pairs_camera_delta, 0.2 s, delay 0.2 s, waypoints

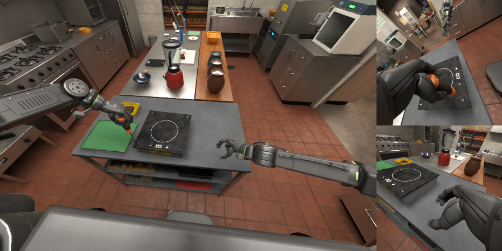R 153 125 600, -52 57 64, -11 -78 61, 44, tips 13 11 105, 20 68 105, 6 68 105, -8 34 55, -18 33 50. L -289 -9 569, 4 69 72, -97 21 -14, 25, tips 8 -20 104, 21 -55 106, 6 -59 106, -9 -36 47, -18 -35 43. Base. Head 6 52. Camera 720, 0 -62 -78

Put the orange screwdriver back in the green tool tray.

R: position x=-1 y=+0 z=+0 rotation rx=-0.4 ry=-0.2 rz=+0.2 grip=+1 thumb thumb_x=-1 thumb_y=+0 thumb_z=+0 index index_x=+0 index_y=+0 index_z=+0 ring ring_x=+0 ring_y=+0 ring_z=-1 little little_x=+0 little_y=+0 little_z=+0 | L: position x=+2 y=+16 z=-8 rotation rx=-12.1 ry=-12.8 rz=-26.4 grip=-15 thumb thumb_x=+5 thumb_y=-19 thumb_z=-5 index index_x=-2 index_y=+6 index_z=-2 middle middle_x=-1 middle_y=+12 middle_z=-4 ring ring_x=+0 ring_y=+0 ring_z=+0 little little_x=+1 little_y=+1 little_z=+1 | base forward=+1 left=+0 turn_left=+0.0
